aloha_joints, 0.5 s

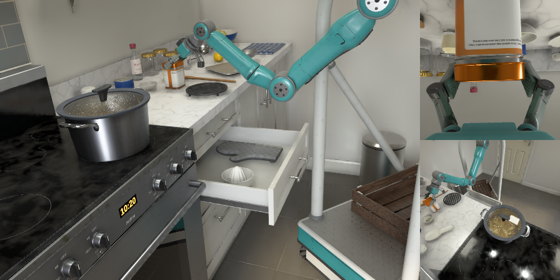R joints 51 40 90 -3 -80 3, 813 -647 1020, 45 -63 -64, 82 58 0, 81. Camera 1402 973 1385, -38 -83 -40, -89 45 -8
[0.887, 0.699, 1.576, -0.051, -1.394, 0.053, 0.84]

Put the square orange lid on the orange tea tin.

[0.888, 0.699, 1.572, -0.049, -1.398, 0.052, 0.96]
